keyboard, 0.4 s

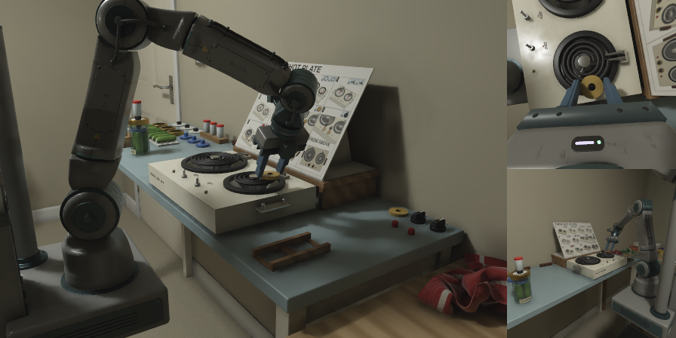R 39 295 959, -23 87 44, 89 0 46, 45. Base. Camera 412, 0 29 96, 100 0 0

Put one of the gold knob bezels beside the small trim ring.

> a107 w17 q14 x10
